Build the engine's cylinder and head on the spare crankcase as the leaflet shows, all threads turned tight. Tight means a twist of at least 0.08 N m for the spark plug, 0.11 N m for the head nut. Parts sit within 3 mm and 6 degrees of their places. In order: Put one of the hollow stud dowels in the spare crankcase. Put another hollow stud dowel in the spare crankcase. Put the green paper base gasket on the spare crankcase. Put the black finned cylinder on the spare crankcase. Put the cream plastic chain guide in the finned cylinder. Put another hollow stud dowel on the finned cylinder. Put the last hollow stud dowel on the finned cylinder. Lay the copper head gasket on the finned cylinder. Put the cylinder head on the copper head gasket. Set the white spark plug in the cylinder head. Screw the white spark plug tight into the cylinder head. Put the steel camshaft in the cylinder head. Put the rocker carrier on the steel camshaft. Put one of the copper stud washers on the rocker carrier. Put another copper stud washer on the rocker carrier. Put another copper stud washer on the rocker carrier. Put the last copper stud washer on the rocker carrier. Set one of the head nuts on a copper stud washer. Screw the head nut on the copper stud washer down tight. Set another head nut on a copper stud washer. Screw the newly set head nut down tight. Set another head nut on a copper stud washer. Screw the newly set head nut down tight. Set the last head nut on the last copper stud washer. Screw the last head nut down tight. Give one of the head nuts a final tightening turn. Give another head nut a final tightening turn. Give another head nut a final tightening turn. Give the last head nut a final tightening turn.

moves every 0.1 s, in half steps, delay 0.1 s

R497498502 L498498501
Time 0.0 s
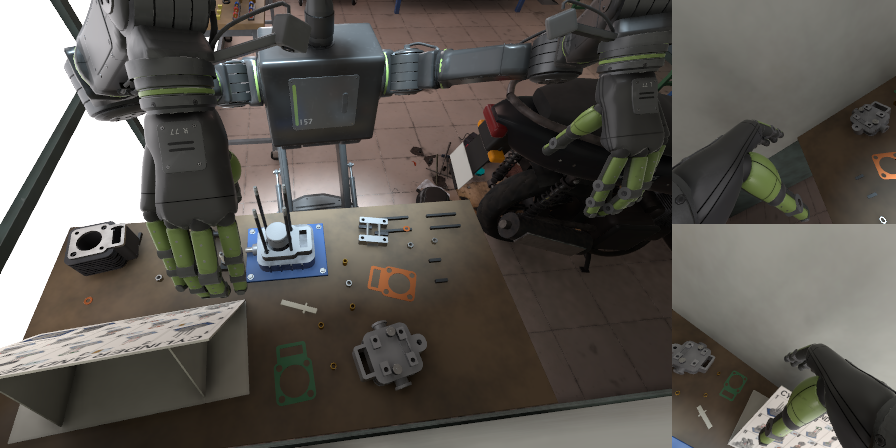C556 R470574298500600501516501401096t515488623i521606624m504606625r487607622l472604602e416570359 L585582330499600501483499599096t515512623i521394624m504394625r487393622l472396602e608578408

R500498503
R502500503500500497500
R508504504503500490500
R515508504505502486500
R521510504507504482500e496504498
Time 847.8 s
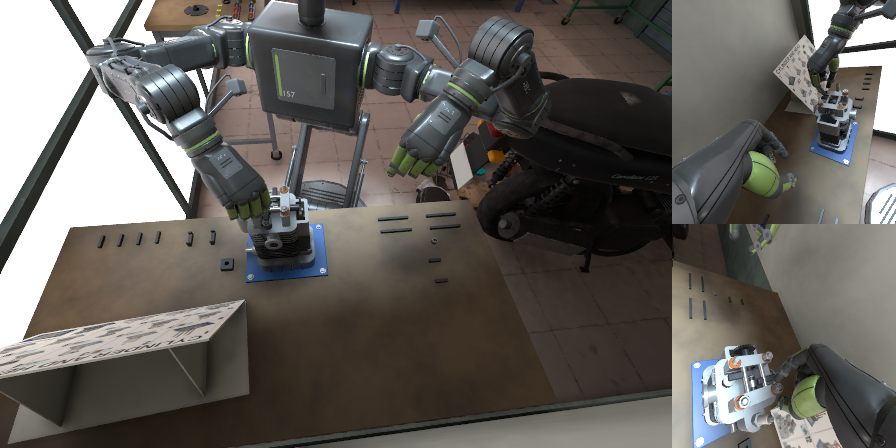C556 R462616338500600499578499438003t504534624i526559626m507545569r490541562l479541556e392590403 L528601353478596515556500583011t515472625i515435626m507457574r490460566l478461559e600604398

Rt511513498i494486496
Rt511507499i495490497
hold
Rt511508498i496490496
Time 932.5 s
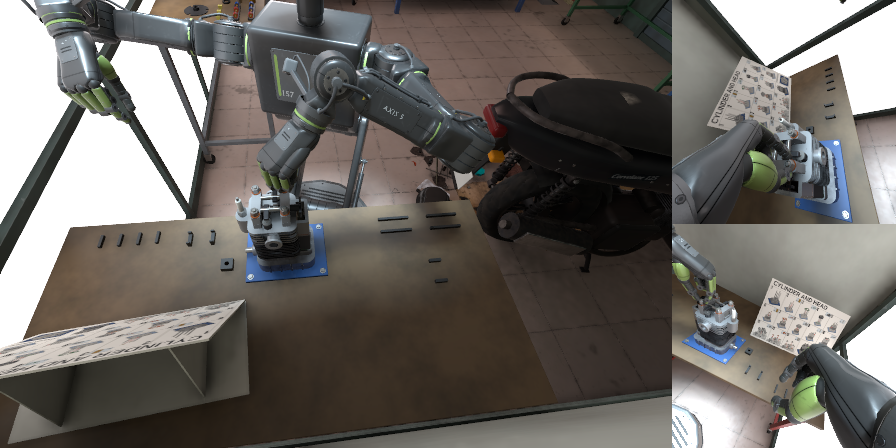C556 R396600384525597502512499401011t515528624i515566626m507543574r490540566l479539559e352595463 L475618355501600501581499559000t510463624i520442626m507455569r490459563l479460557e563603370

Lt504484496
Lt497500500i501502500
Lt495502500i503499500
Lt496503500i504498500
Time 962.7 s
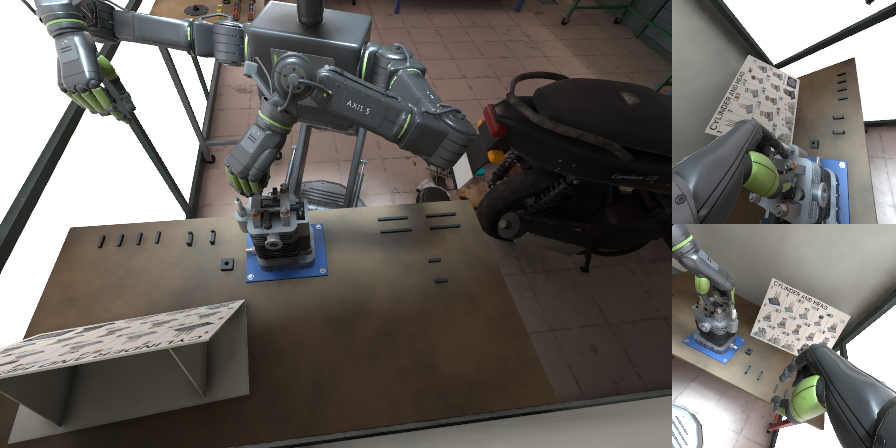C556 R396600384525597502512499401011t515528624i515566626m507543574r490540566l479539559e352595463 L461619353500600500573500568009t515470625i515436625m507456574r490460566l479461559e551597367

Lt500495500i500505500
Lt500500499i501505500
L503498500t500500499i501505500
Lt501490497i502508497
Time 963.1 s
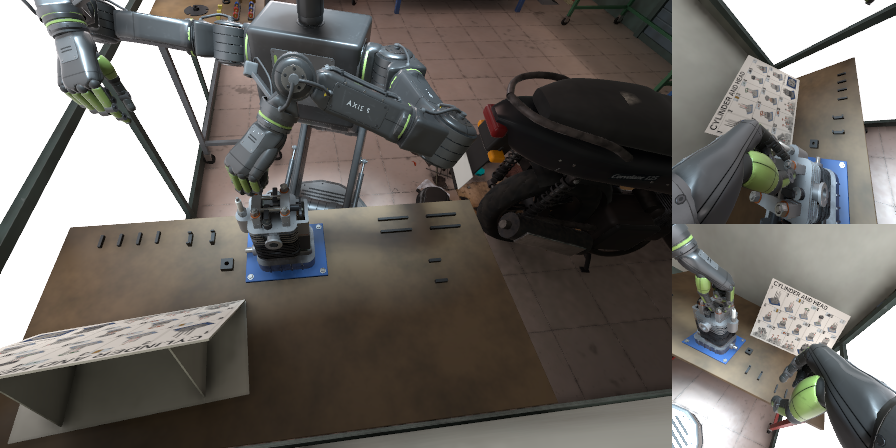C556 R396599384525597502512499401011t515528624i515566626m507543574r490540566l479539559e352595463 L461619353500600500573500568004t515467625i516441626m507456574r490460566l479461559e551597367

Lt503473490i504522490m500500498r500499498l500499498
Lt505461481i507533480m500500497r500500497l501500497
Lt505459478i507536478m500500497r500500497l501500497
Li508536478m500500497r500500497l501500497
Lt506460478m500500497r500500497
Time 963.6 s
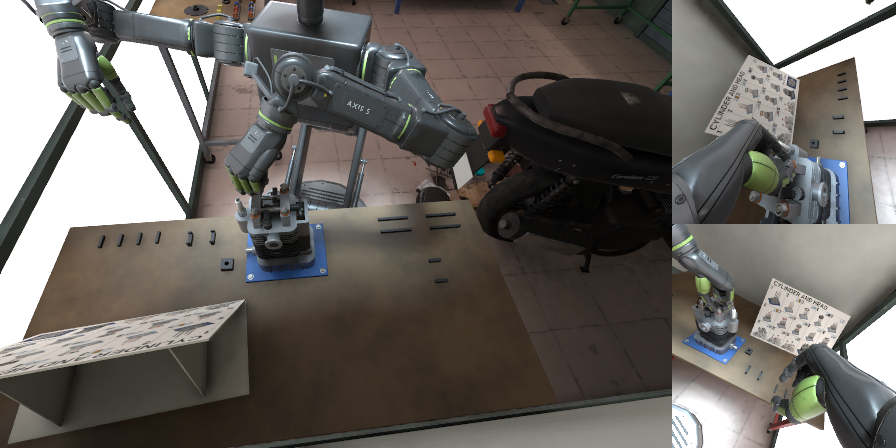C556 R396600384525597502512499401011t515528624i515566626m507543574r490540566l479539559e352595463 L461619353500600500573500568000t515465624i516443625m507456571r490460563l479461557e551597367

Lm500500497l500500498
Lm500500497r500499497l500500498
hold
Lm500500497r500499497l500499498
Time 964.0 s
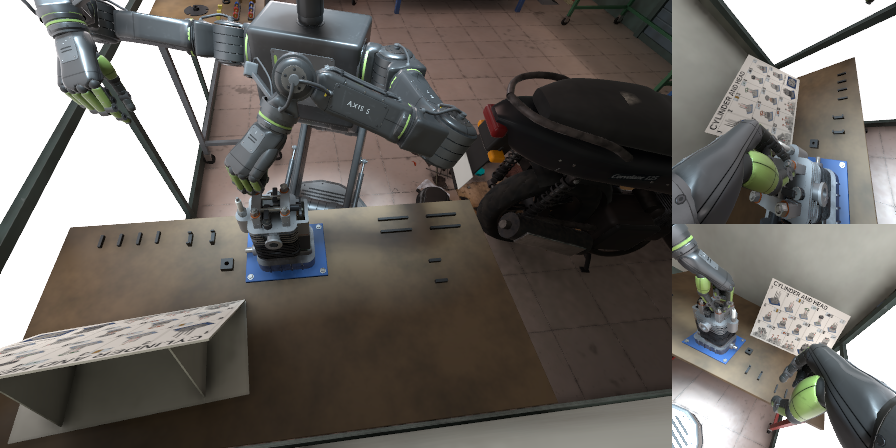C556 R396599384525597502512499401011t515528624i515566626m507543574r490540566l479539559e352595463 L461619353500600500573500568000t515465624i516443625m507456567r490460559l479461554e551597367

hold
Lm500500497r500499498
hold
Lm500499498l500499499
Lr499499499
L501498502500504500500
L501498502500510500500
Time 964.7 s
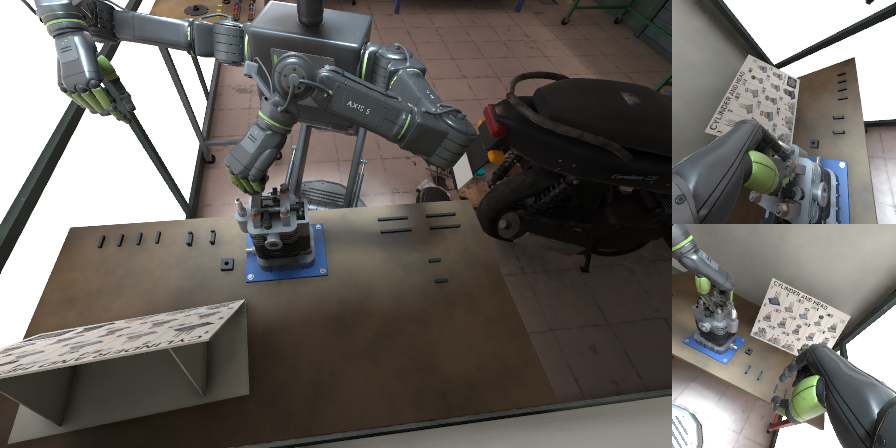C556 R396600384525597502512499401011t515528624i515566626m507543574r490540566l479539559e352595463 L461619353500600500574500568001t515465624i516443625m507455563r490458556l478459551e551597367

L503498500500518500500
L504498502500526500500
L502498503500532500500
L502498503500534500500
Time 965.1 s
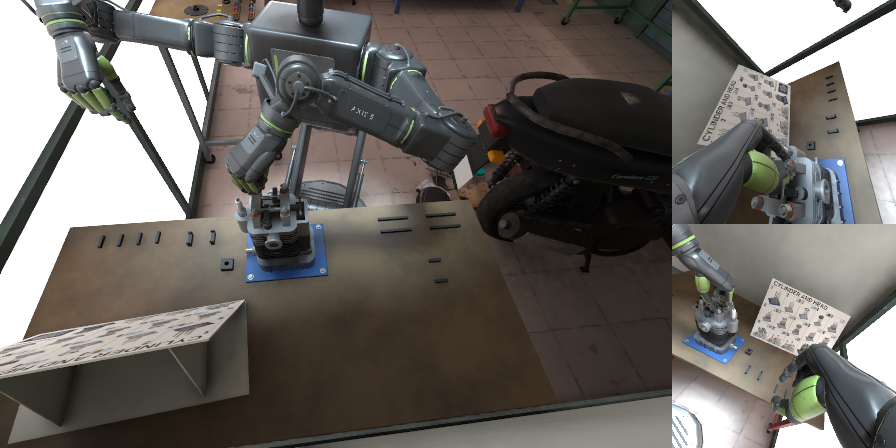C556 R396600384525597502512499401011t515528624i515566626m507543574r490540566l479539559e352595463 L461619353500600500583500555001t516464624i516442625m507455563r490458556l478459551e552599367

L502498503500530500500
L502498503500522500500
L502498503500514500500
hold
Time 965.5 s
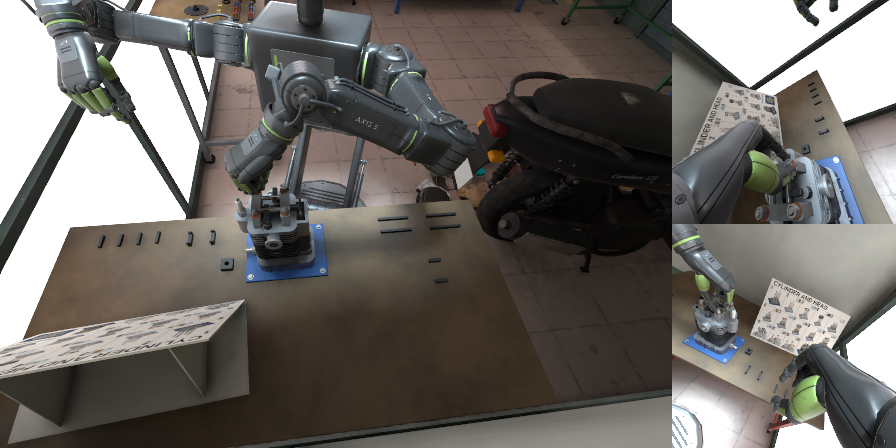C556 R396600384525597502512499401011t515528624i515566626m507543574r490540566l479539559e352595463 L461619353500600500592500538001t517464624i516442625m507455563r490458556l478459551e552601367

hold
hold
L502498503500508500500t502461479r500499500l500499500
L501498502500516500500
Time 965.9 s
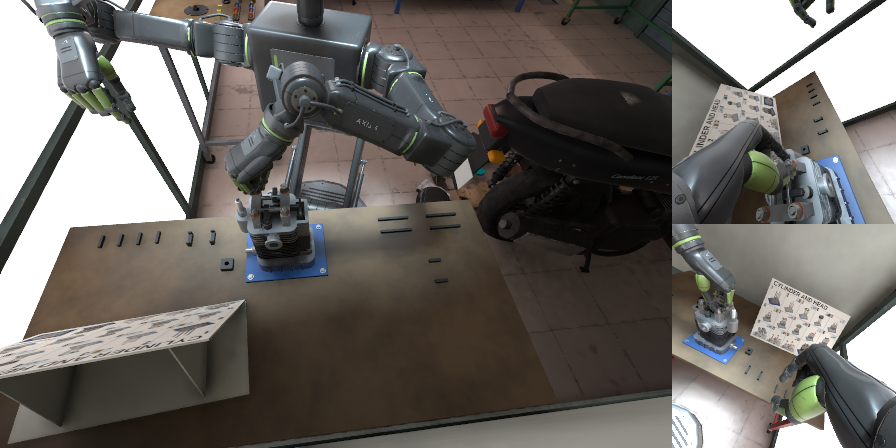C556 R396600384525597502512499401011t515528624i515566626m507543574r490540566l479539559e352595463 L461619353500600499593500536001t518464624i516442625m507455563r490458556l478459551e552602367

L501498502500522500500
L502498503500528500500
L502498503500526500500
L501498502500518500500
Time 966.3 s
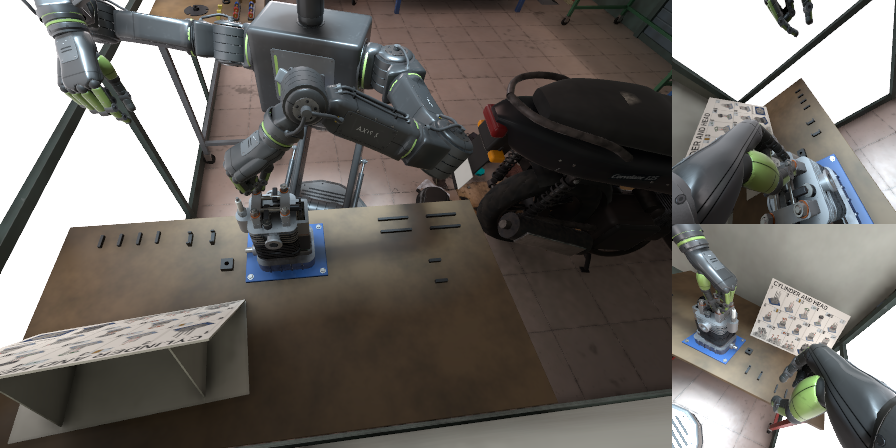C556 R396600384525597502512499401011t515528624i515566626m507543574r490540566l479539559e352595463 L461619352500600499598500519001t518464624i516442625m507455563r490457556l478458551e551603367

L502498503500510500500
hold
L502498503
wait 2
L502498503500504500500t500461479i508537477
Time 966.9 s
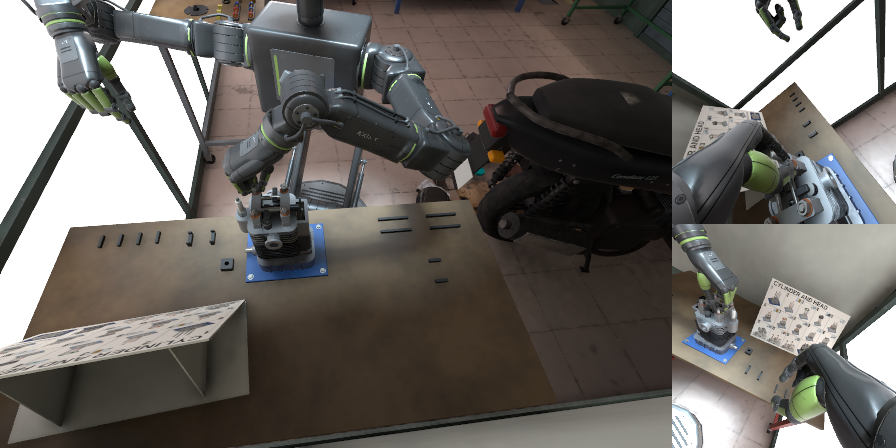C556 R396600384525597502512499401011t515528624i515566626m507543574r490540566l479539559e352595463 L461619352500600499599500513001t518464624i516442625m507455563r490457556l478458551e551604367

L501498502500508500500
L501498502500514500500
L503498500500516500500
L504498502500514500500
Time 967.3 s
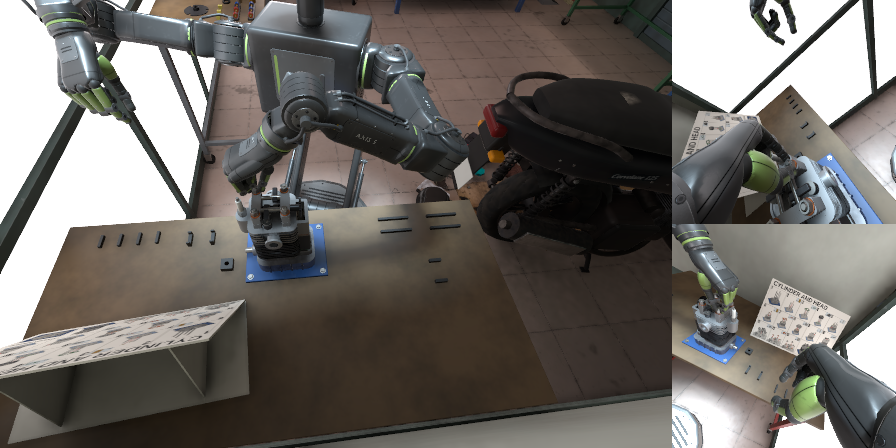C556 R396599384525597502512499401011t515528624i515566626m507543574r490540566l479539559e352595463 L461619352500600500600500506001t518464624i516442625m507455563r490457556l478458551e550604366

L504498502500512500500
Lt499462479
hold
hold
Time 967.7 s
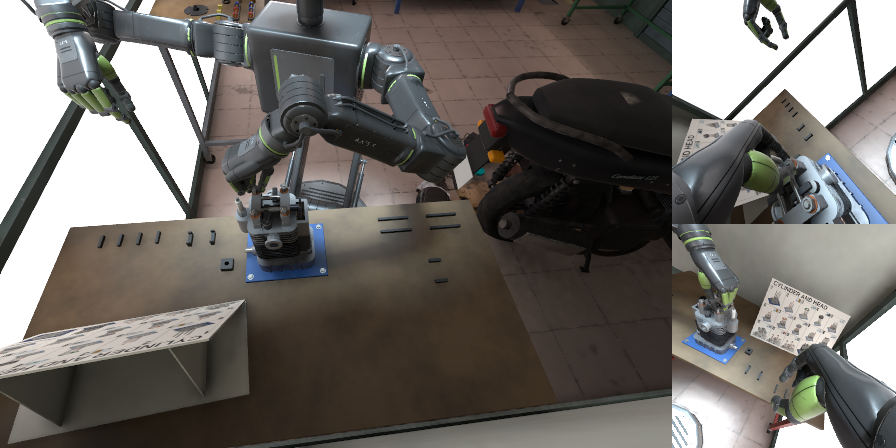C556 R396600384525597502512499401011t515528624i515566626m507543574r490540566l479539559e352595463 L461619352500600500600500500000t518464624i516442625m507455563r490457556l478458551e549605366

L501498502500504500500
L501498502500510500500
L501498502500514500500e494496499
L501498502500516500500
L501498502500516500500t497462479i508538476
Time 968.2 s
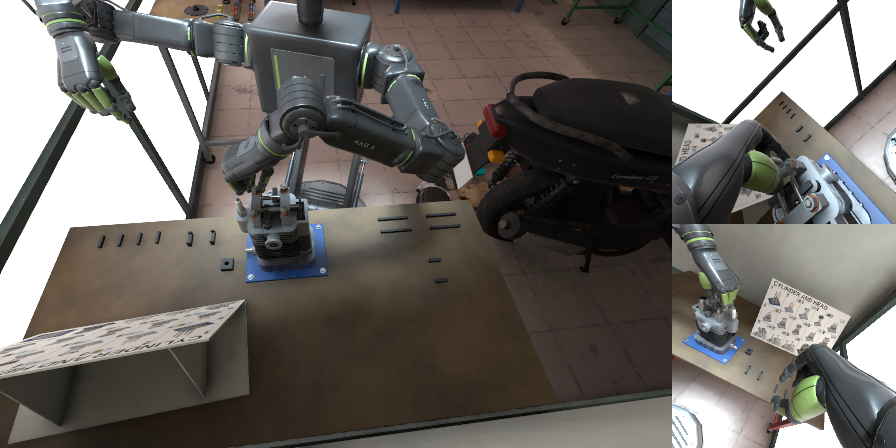C556 R396599384525597502512499401011t515528624i515566626m507543574r490540566l479539559e352595463 L461619352500600500600500494001t519464624i516442625m507455563r490457556l478458551e548605366

L502498503500512500500
L502498503500506500500
hold
hold
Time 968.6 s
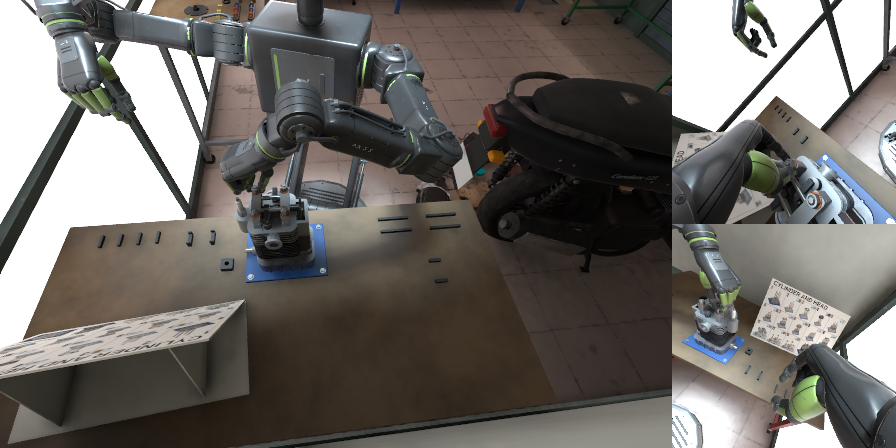C556 R396600384525597502512499401011t515528624i515566626m507543574r490540566l479539559e352595463 L461619352500600500599500486001t519464624i516442625m507455563r490457556l478458551e547605366

L503498500500506500500
L503498500500510500500
L503498500500514500500
L504498502500516500500
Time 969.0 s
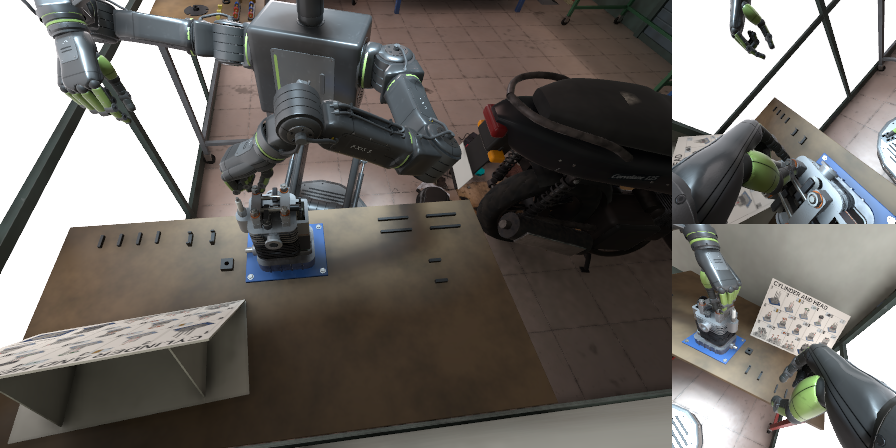C556 R396600384525597502512499401011t515528624i515566626m507543574r490540566l479539559e352595464 L461619352500600500598500483001t519464624i516442625m507455563r490457556l478458551e546605366

L504498502500516500500t495462480
L503498500500512500500
hold
hold
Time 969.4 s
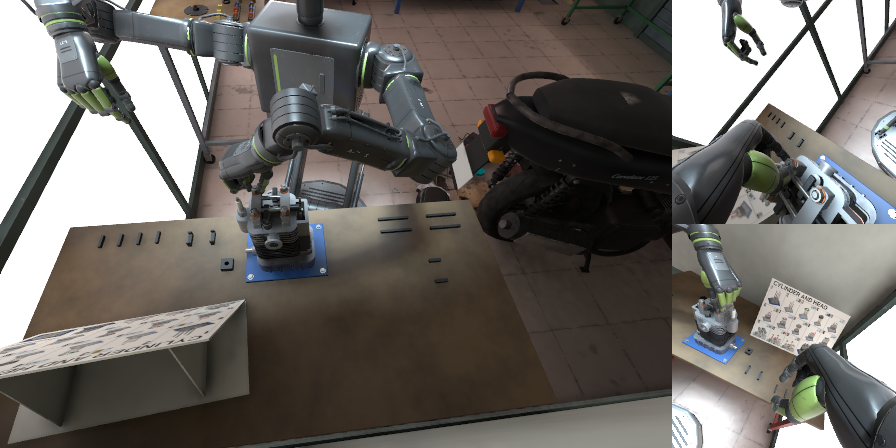C556 R396600384525597502512499401011t515528624i515566626m507543574r490540566l479539559e352595463 L461619352500600500596500473000t519464624i516442625m507455563r490457556l478458551e545606366

hold
Lt495480492i504522491
Lt500501500i500501500
Lt500502500i500498500
Lt499504500i499496500
Lt498507500i500494500m500500502r500501502l500501501
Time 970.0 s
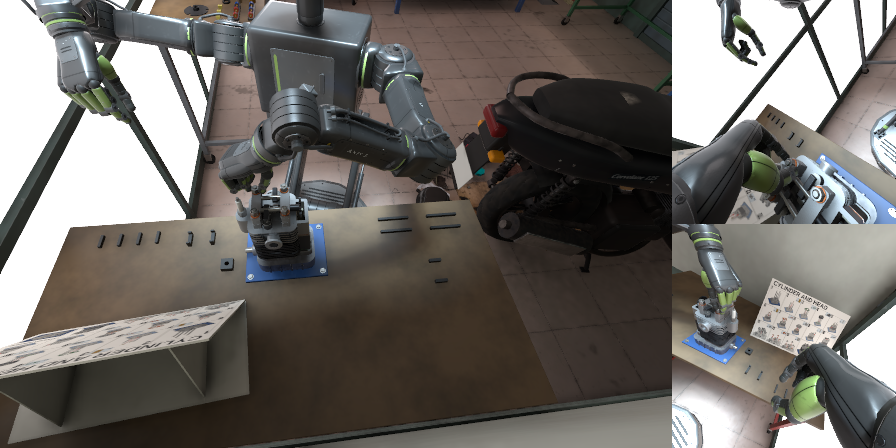C556 R396600384525597502512499401011t515528624i515566626m507543574r490540566l479539559e352595463 L461619352500600500596500472004t520466624i515439626m507455563r490457556l478458551e544605366

L502498503t496507500i499494500m500503504r500500504l501502505
Lt497504500i500498500m499500505r500501504l500501503
Lm500502505r500503504l501502505
Lt499499500m500500507r500502504l501501504
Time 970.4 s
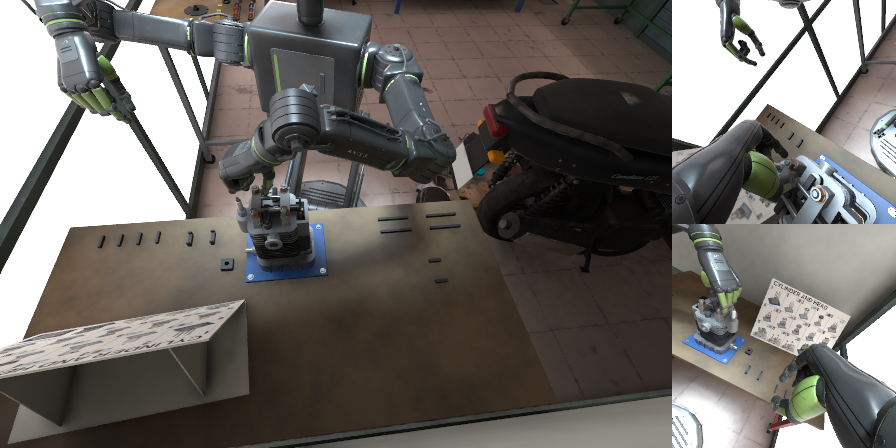C556 R396600384525597502512499401011t515528624i515566626m507543574r490540566l479539559e352595463 L461619352500600500596500472013t516472624i515434626m506456567r490458560l478459555e544605366

Lm500500505r500501504
Lm499499504r500499503
Lt499500500r500500502l500500502
Lr500500502
Lm500500501
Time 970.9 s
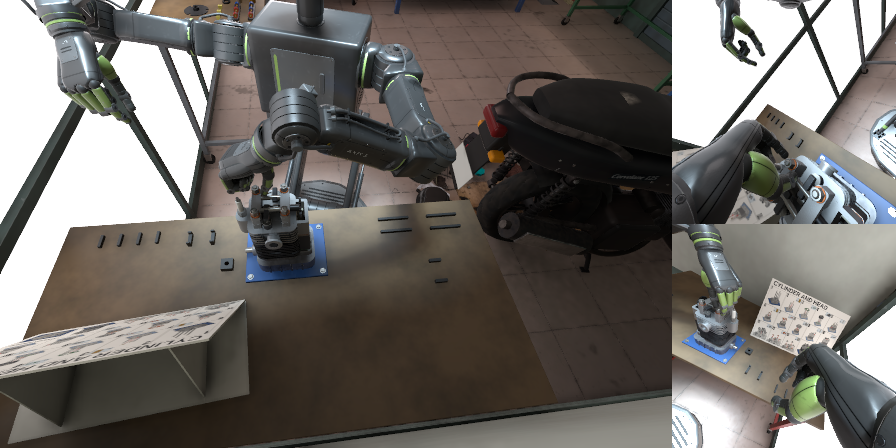C556 R396600384525597502512499401011t515528624i515566626m507543574r490540566l479539559e352595463 L461619352500600500596500472011t515472624i515434626m506457573r490459565l478461559e544605366

hold
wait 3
L503480498
L504462495500498500500
L504460492500486500500
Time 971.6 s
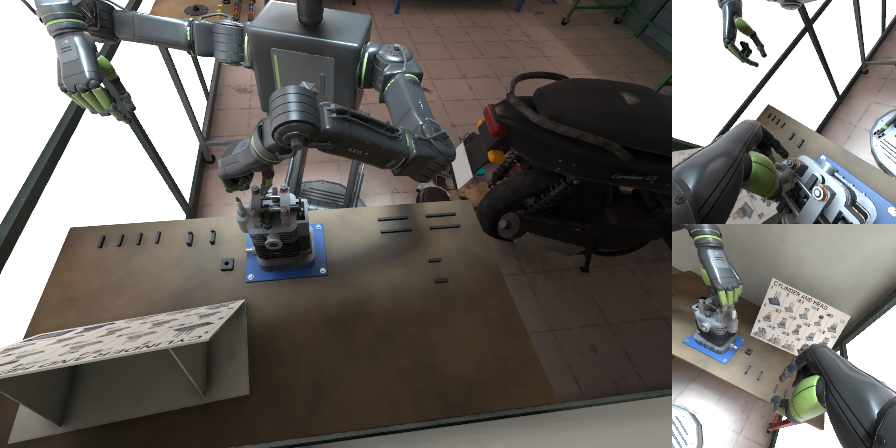C556 R396600384525597502512499401011t515528624i515566626m507543574r490540566l479539559e352595463 L461616351500600500596500472011t515472624i515435626m506457574r490459566l478461560e544605366

L505472486500472500500
L505478484498464501500
L507482482500462503500
L507482480501462502500
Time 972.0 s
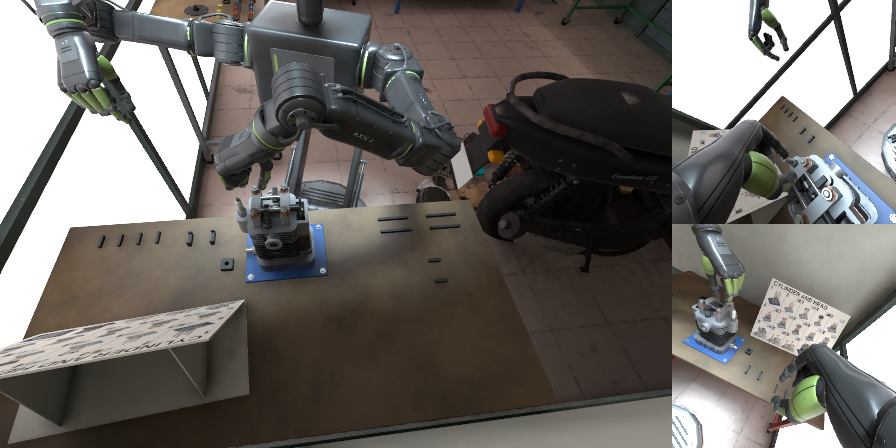C556 R396600384525597502512499401011t515528624i515566626m507543574r490540566l479539559e352595463 L461610348500600500600500493011t515472624i515435626m506457574r490459566l478461560e545600366

L504482479500464500500e512474506
L503484478500464500500e509476506
L506486478498462501500
L508494477498462501500
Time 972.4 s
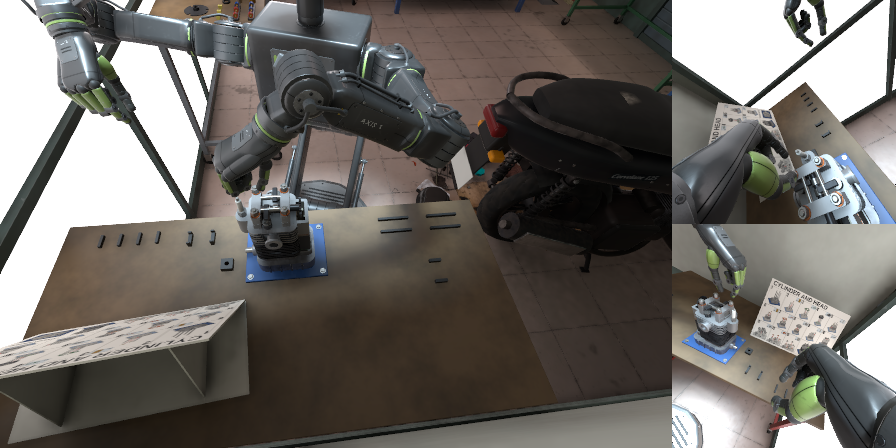C556 R396600384525597502512499401011t515528624i515566626m507543574r490540566l479539559e352595463 L462607343500600501598500521011t515472624i515435626m506457574r490459566l478461560e547596367

L506504478500462500500
L504512485500464500500
L502518493498468501500
L504518499498472501500
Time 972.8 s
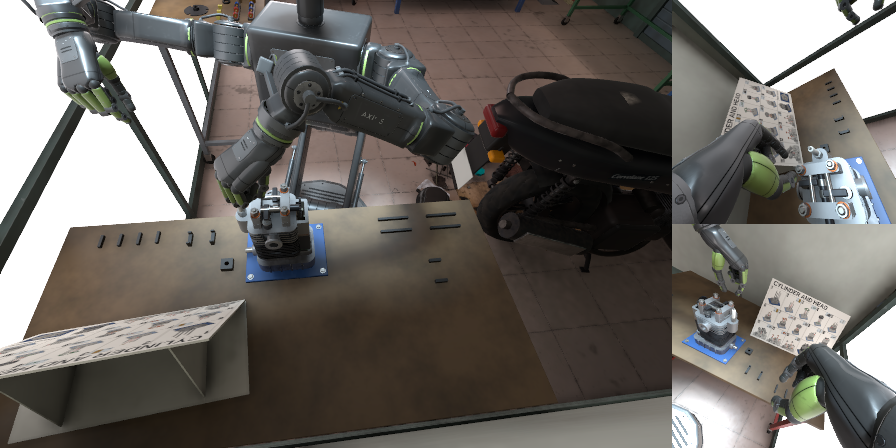C556 R396600384525597502512499401011t515528624i515566626m507543574r490540566l479539559e352595463 L462609339500600500588500547011t515472624i515435626m506457574r490459566l478461560e549595367

L504516502500478500500
L503516500500488500500
L501516502500496500500
L501510502
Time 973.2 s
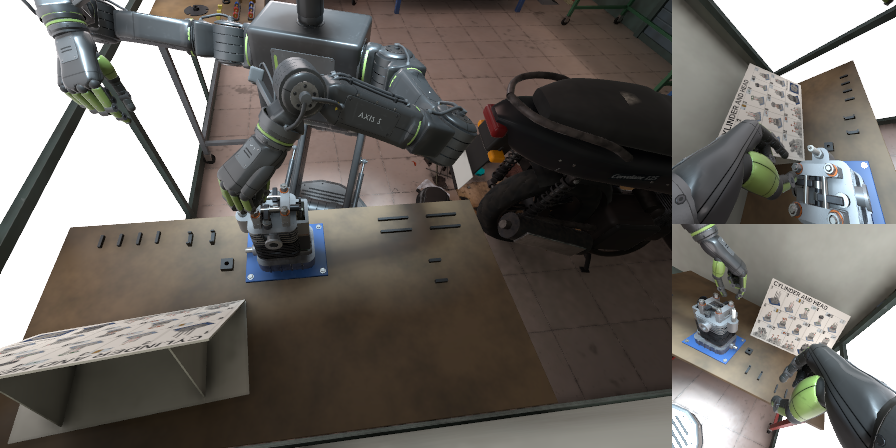C556 R396599384525597502512499401011t515528624i515566626m507543574r490540566l479539559e352595463 L463613339500600500581501559011t515472624i515435626m506457574r490459566l478461560e550595368

L502502503500500500500
hold
hold
hold
L503500500500494500500
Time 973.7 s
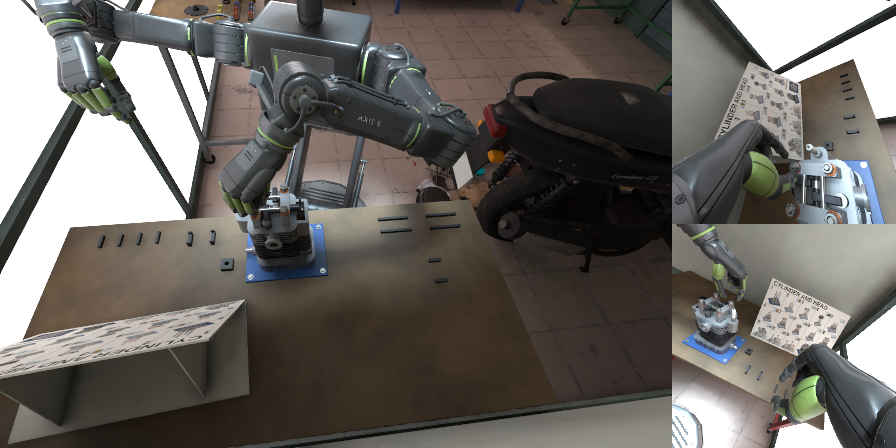C556 R396600384525597502512499401011t515528624i515566626m507543574r490540566l479539559e352595463 L463614339500600500581500559011t515472624i515435626m506457574r490459566l478461560e551596367

L503502500500486500500
L502506503500478500500
L502510503498472501500
L502510503498470501500
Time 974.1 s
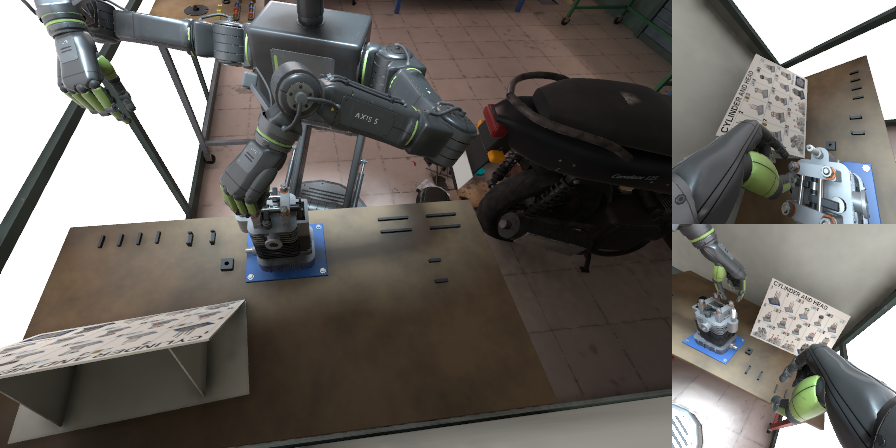C556 R396600384525597502512499401011t515528624i515566626m507543574r490540566l479539559e352595463 L463616339500600500573500568011t515472624i515435626m506457574r490459566l478461560e550596367

L503510500500472500500
L501508502500476500500
L503506500500480500500e496490501
L504504502500486500500
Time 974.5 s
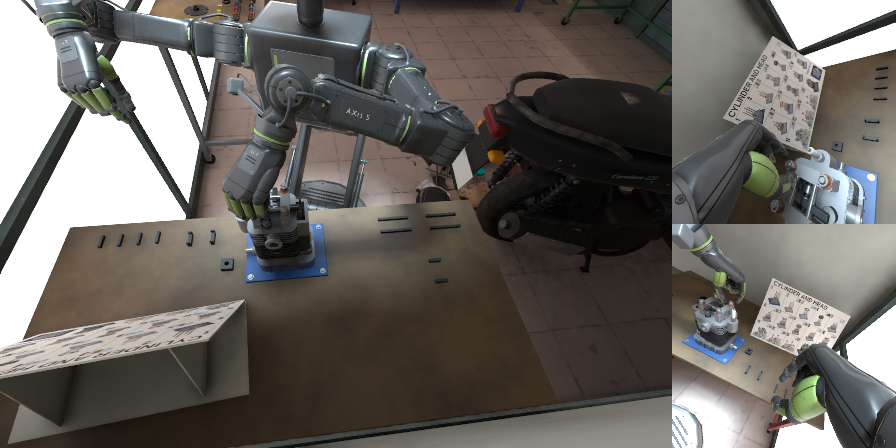C556 R396600384525597502512499401011t515528624i515566626m507543574r490540566l479539559e352595463 L462618339500600500558501581011t515472624i515435626m506457574r490459566l478461560e549595367

L504500502500492500500
L502500503500496500500
hold
hold
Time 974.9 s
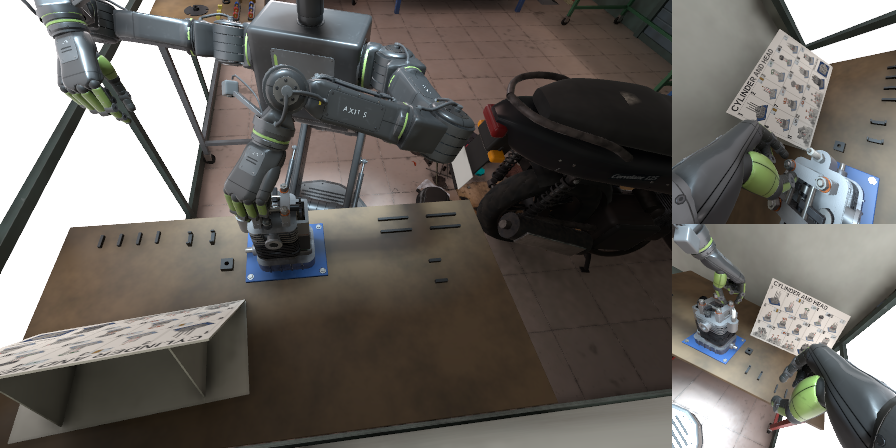C556 R396600384525597502512499401011t515528624i515566626m507543574r490540566l479539559e352595463 L463619339500600500553500585011t515472624i515435626m506457574r490459566l478461560e549594368

Lt500495500i500506500
hold
Lt500495500i500506500
Lt500495500i501506500
Lt500496500i500501500
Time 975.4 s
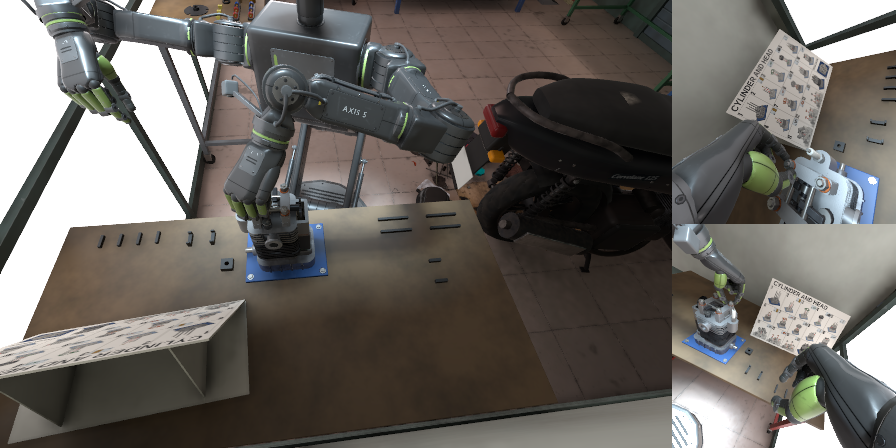C556 R396600384525597502512499401011t515528624i515566626m507543574r490540566l479539559e352595463 L463619339500600500553500585004t515467624i515439626m506457574r490459566l478461560e549594368

Lt500494498i501509497l501500499
Lt502478491i504524489m500500497r500500498l501500498
Lt505465482i508536479r500500497l501500497
Lt505462479i507539476m500500497
Li506539476m500500497r500500497l501500497
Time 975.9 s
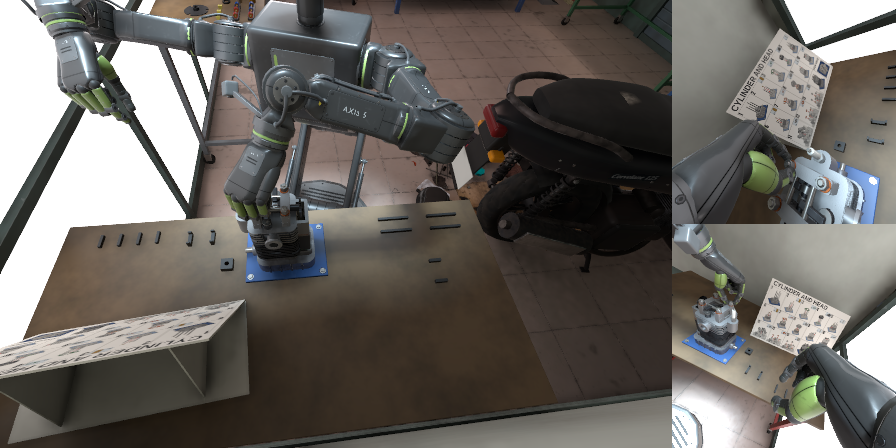C556 R396600384525597502512499401011t515528624i515566626m507543574r490540566l479539559e352595463 L463619339500600500553500585000t516465624i518442626m506456572r490459564l479461558e549594368

Lm500500497r500500497
Lm500500497l500500498
Lm500500497r500500497l500500498
hold
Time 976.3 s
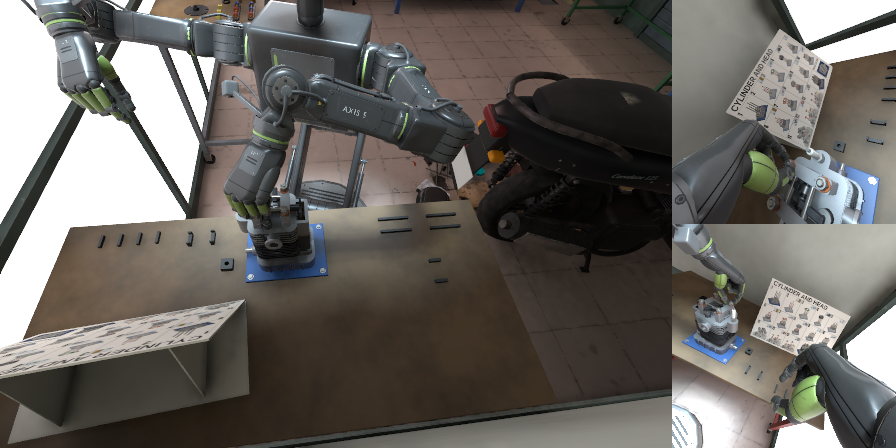C556 R396600384525597502512499401011t515528624i515566626m507543574r490540566l479539559e352595463 L463619339500600500553500585000t515464624i516442625m506456568r490460560l479461555e549594368

Lm500500497r500499497l500499498
hold
Lm500500497r500499498l500499498
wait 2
L503498500500506500500t506463480m500499499r499499499l500499499
L503498500500514500500
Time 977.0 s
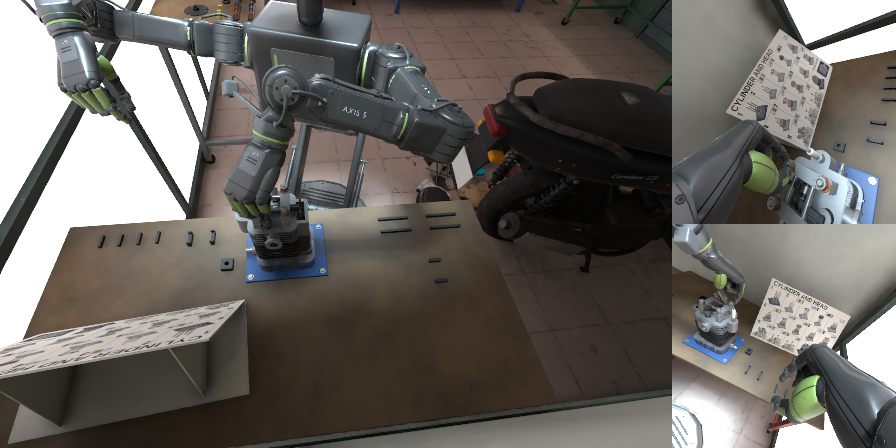C556 R396600384525597502512499401011t515528624i515566626m507543574r490540566l479539559e352595463 L463619339500600500553501585000t515464624i516442625m506456564r490459557l478459552e549594368

L503498500500524500500
L501498502500530500500
L502498503500532500500
L502498503500532500500
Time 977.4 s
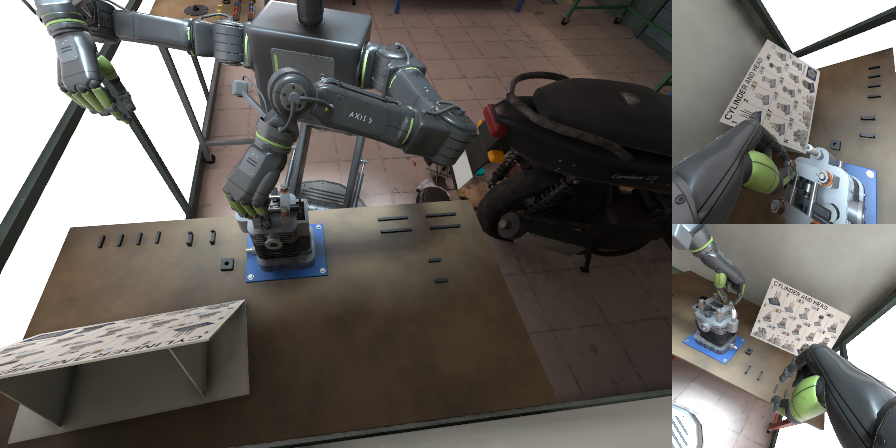C556 R396599384525597502512499401011t515528624i515566626m507543574r490540566l479539559e352595463 L463619339500600500566500575000t517464624i516442625m506455563r490458556l478458551e551596367

L502498503500526500500
L501498504500518500500
L501498504500510500500t500463479r500499499
hold
